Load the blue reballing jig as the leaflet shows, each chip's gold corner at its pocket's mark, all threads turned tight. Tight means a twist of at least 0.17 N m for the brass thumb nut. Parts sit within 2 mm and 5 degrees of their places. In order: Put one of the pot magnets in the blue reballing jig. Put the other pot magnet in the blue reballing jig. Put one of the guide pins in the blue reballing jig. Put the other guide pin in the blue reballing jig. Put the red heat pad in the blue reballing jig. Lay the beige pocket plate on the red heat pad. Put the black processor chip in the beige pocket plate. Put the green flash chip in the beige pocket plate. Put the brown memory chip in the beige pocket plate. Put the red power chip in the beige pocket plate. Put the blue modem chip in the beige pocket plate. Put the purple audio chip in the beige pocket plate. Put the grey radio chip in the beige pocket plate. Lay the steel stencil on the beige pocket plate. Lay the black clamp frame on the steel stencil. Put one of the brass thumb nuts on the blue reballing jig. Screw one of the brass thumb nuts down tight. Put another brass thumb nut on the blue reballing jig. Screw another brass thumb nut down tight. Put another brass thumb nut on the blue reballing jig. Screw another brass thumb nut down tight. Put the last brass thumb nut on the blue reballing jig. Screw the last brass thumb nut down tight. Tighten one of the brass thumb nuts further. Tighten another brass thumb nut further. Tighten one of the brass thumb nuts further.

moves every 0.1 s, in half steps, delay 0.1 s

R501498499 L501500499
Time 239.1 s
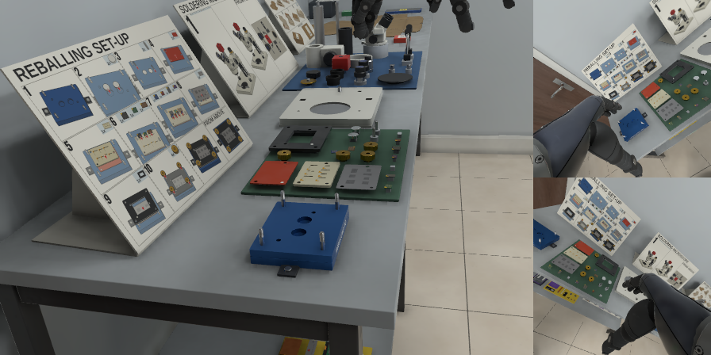C525 R578537488500600500406500535096t515488623i521606624m504606625r487607622l472604602e654525524 L537532418500600500594500466096t515512623i521394624m504394625r487393622l472396602e617530422

R501492499 L501494499
R500480497e497482500 L501480496e499480501
R501468496e501466499 L501466496e500466500
R501466496e504464498 L503466497e501464499
R503476497e501476499 L503476497e501478499
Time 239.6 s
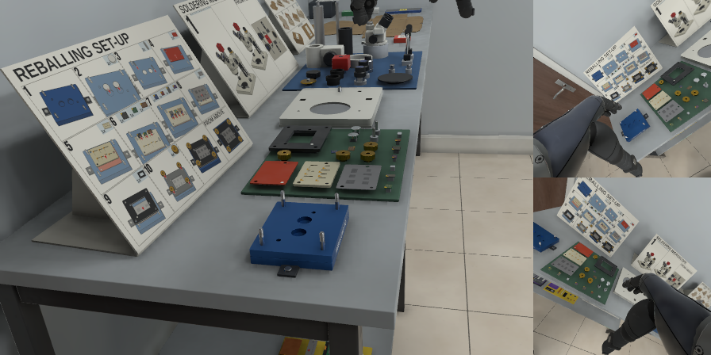C525 R578532488500600500406500535096t515488623i521606624m504606625r487607622l472604602e654521524 L537527418500600500594500466096t515512623i521394624m504394625r487393622l472396602e616525423

hold
hold
hold
hold
hold
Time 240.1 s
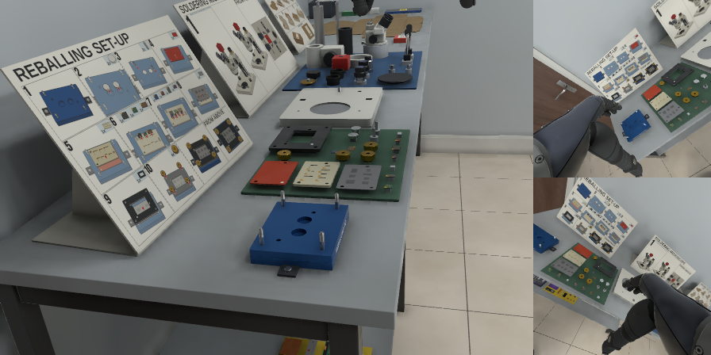C525 R578531488500600500406500535096t515488623i521606624m504606625r487607622l472604602e654518524 L537525418500600500594500466096t515512623i521394624m504394625r487393622l472396602e617523422

B501501500
B505507501
L500500497 B510517503
B516528504
B522537505
B527544506
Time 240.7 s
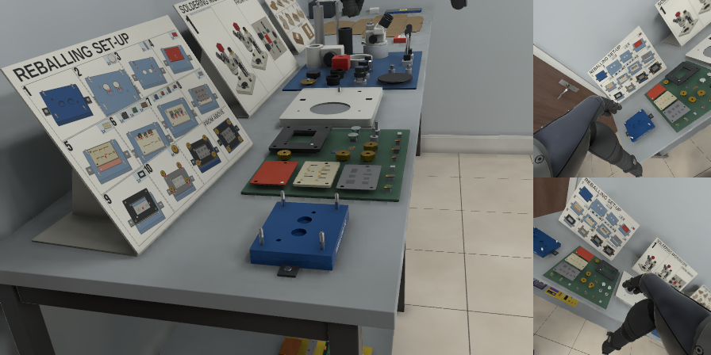C525 R570531482500600499406500534096t515488623i521606624m504606625r487607622l472604602e642518516 L530525411500600499594500467096t515512623i521394624m504394625r487393622l472396602e606523414

B530549507
B532553508
B533555508
B533556508
B532554508
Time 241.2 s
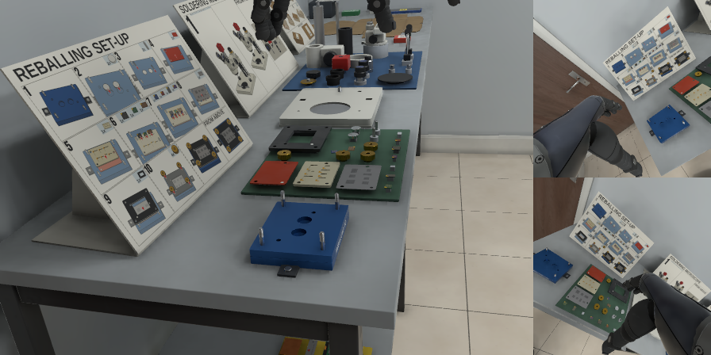C525 R542531458500600500405500531096t515488623i521606624m504606625r487607622l472604602e613518494 L504525386500600500595500469096t515512623i521394624m504394625r487393622l472396602e580523391

B530551508
B527545507
B523538506
B518530505
B513521503
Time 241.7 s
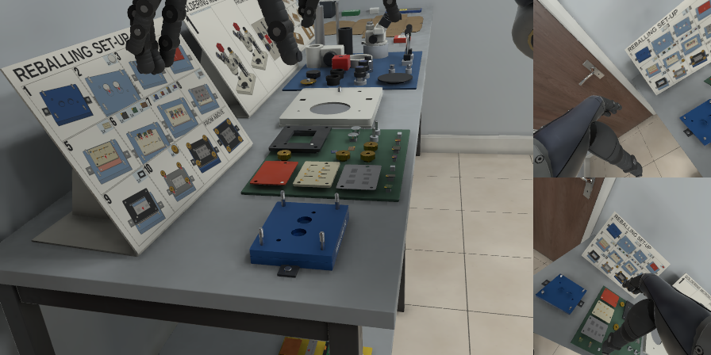C525 R518531436500600500404500529096t515488623i521606624m504606625r487607622l472604602e590518476 L482525363500600500596500472096t515512623i521394624m504394625r487393622l472396602e560523372

B506510501
hold
hold
hold
hold
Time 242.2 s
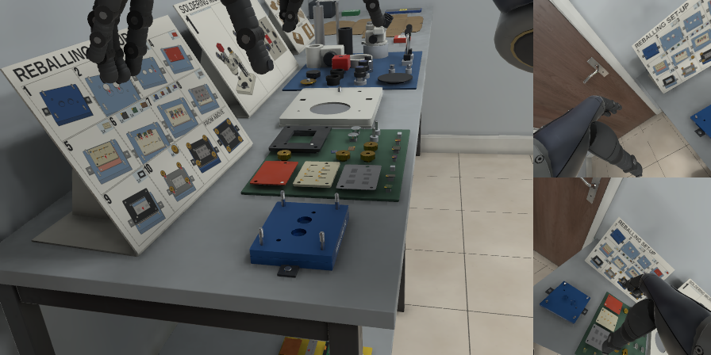C525 R515530433500600500404500528096t515488623i521606624m504606625r487607622l472604602e588518474 L479525360500600500596500472096t515512623i521394624m504394625r487393622l472396602e558523370

hold
hold
hold
R504498498
hold
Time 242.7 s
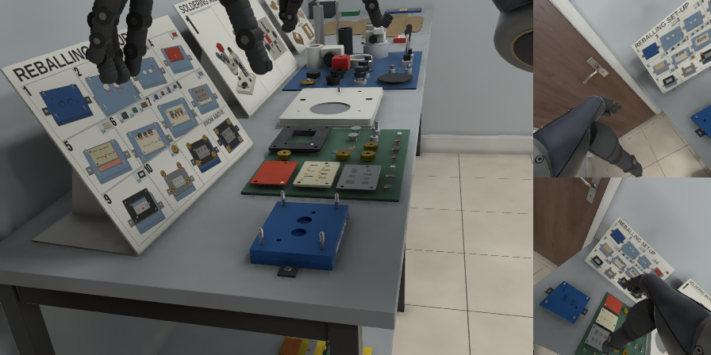C525 R515531433500600500404500528096t515488623i521606624m504606625r487607622l472604602e588518474 L479525360500600500596500472096t515512623i521394624m504394625r487393622l472396602e557523370

hold
Rm500498500
Ri498500500m500481499r500489501l500498501
Ri496500500m500456485r500458494l502476507
Ri495500500m502444462r502436467l506446496
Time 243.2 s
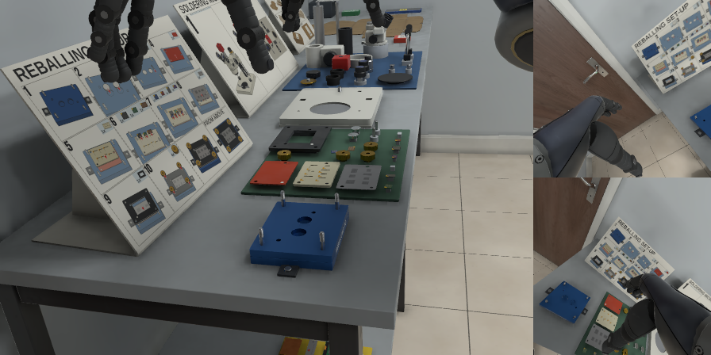C525 R515531433500600500404500528092t515488623i519606624m504585623r487591622l472598605e588518474 L479525360500600500596500472096t515512623i521394624m504394625r487393622l472396602e557523370

Rm502458456r503448447l507438468
Ri498500500m502481468r502475456l504461454
Rl502488462
Rm500499494
Rt500501500i500499500m500500495r500501495l501501494
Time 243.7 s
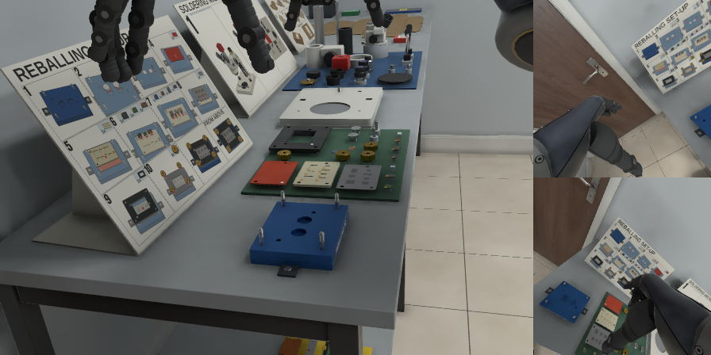C525 R515531433500600500404500528072t515488623i516605624m506543578r490539571l479539562e588518474 L479525360500600500596500472096t515512623i521394624m504394625r487393622l472396602e557523370

R503506508500502500500t500509501i500491501
R508518524500508500500t500513501i500488501l500500499 L503500494
R511528535500512500500t500514500i499485496 L504498490
R511532538500512500500t500512494i500486490 L505498486
R510532539501512501500t500513486i501486483 L506500481
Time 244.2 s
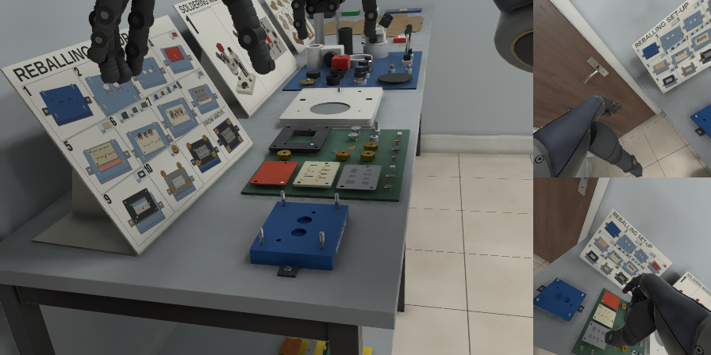C525 R516536440500600499406501535046t515504623i515586621m506544574r490540566l479539560e597522471 L479525359500600500596500472096t515512623i521394624m504394625r487393622l472396602e557523370

R510532539501514501500t500511484i501489487 L506500479
R511532541500514500500t501510488i501490493e543508486 L508500474
R511534541500514500500t501512494i501490498 L508500471
R511532541501512499500t501510498i500494500 L509500470
R511532541501512499500t501510499i501495500 L510500466
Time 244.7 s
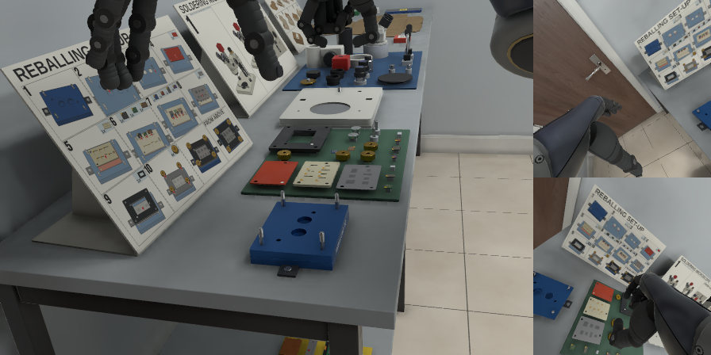C525 R519546452500600500411501547019t517522607i517569608m506543574r490540566l479539560e609525467 L481525352500600500596500472096t515512623i521394624m504394625r487393622l472396602e555524369

R510532539501514501500t500499499i501497499r500500499 L510500463
R510532539501514501500t500506497i502490495m500500498r500500497l500500498 L511498461
R510532539500512500500t500499500i500498500m500500501r500500499l501500500 L511498461
R510532542500512500500t500502500m500500501r500500501 L510500460
R510532542500514500500i499500501m500500501r500500501l500500501e522502488 L511500459e483488506
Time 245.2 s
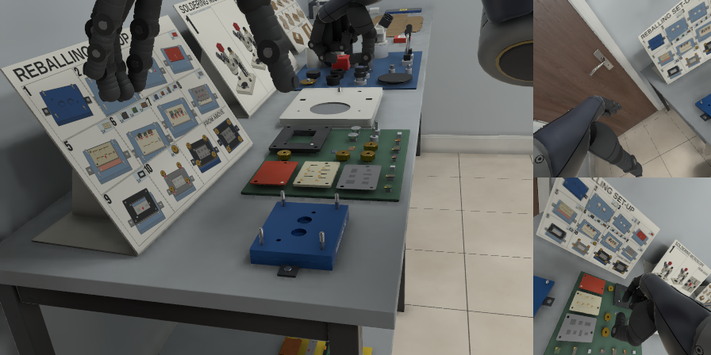C525 R521555464500600499418500557012t517527606i518564607m506543574r490540565l479539559e617528461 L483525342500600500596500472096t515512623i521394624m504394625r487393622l472396602e551524367

R511532541501514501500t501509497i501491496m500500497r500501498l500500498 L513500457e485476516
R511532541501512501500t501501500i500501500m500501500r500501500l500500501 L514498458e482470519
R511532541500512500500m500500501r500500501l500500501 L513498457e477468519
R511532541500514500500t500496502 L511500459e474466516
R510532539500514500500 L511500459e471464514
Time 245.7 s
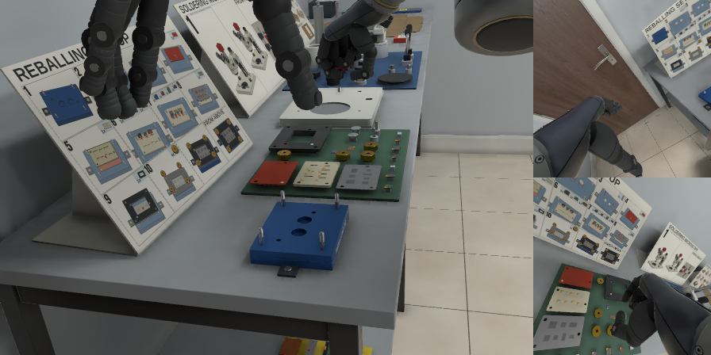C525 R524564475500600499426500567011t518529606i518565607m506543574r490540566l478539560e621529458 L486525332500600500596500472096t515512623i521394624m504394625r487393622l472396602e545516372

R510532539501514499500 L511500459e469462512
R511532541503512500500 L511500459e466462510
R511532541501512501500 L510500463e466462507
R511532541500514500500 L512498464e465462505
R510532539500514500500 L510498466e465466500
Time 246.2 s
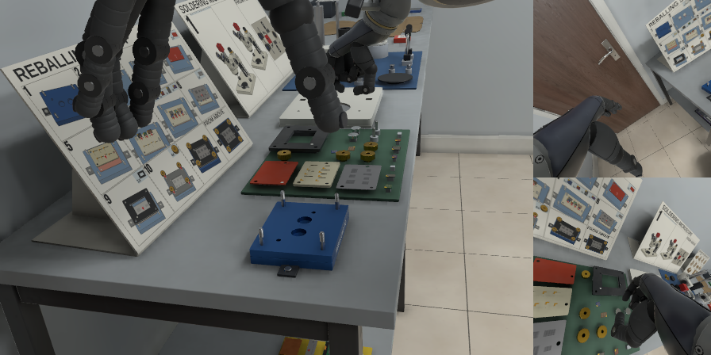C525 R527574487500600500435501576012t518528606i518566607m506543574r490540566l478539560e622531456 L489525322500600500596500472096t515512623i521394624m504394625r487393622l472396602e536506374

R508532541501512501500 L509500470e467472497
R510532539501512501500 L508500471e470478494
R510536536500512500500 L508500474e471480492
R507540528500510500500 L508500477e476478494
R506546520501508501500 L506500481e481478496
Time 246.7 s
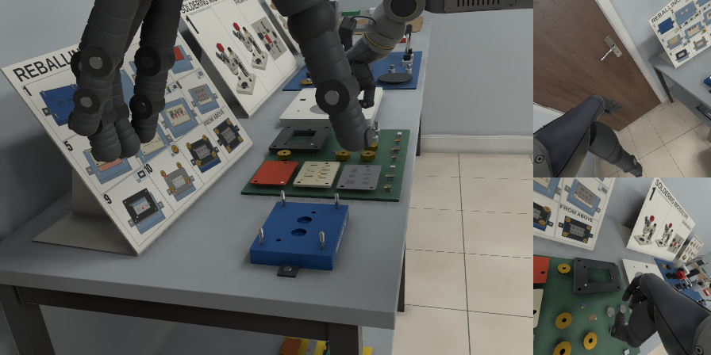C525 R529584498500600499443501582012t518528606i518566607m506543574r490540566l478539560e620533454 L491525315500600500596500472096t515512623i521394624m504394625r487393622l472396602e528499373

R505544510 L505500486e487480499
R503540503 L502500489e490480499
R501526499 Le496486502
hold
L503500497
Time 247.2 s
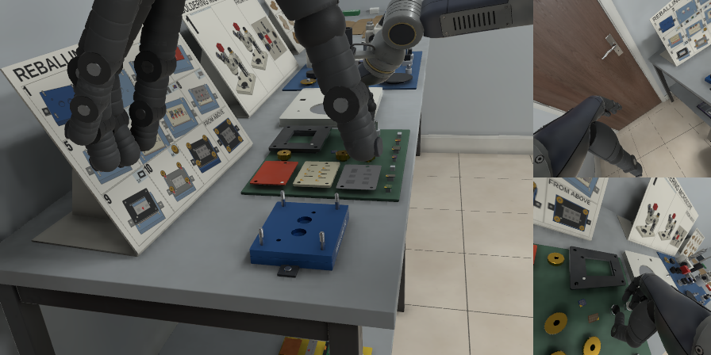C525 R529593499500600500445500583012t518528606i518566607m506543574r490540566l478539560e619535452 L491525313500600500596500472096t515512623i521394624m504394625r487393622l472396602e525495373

hold
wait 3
R501496496 L503498494
hold
hold
R503500497
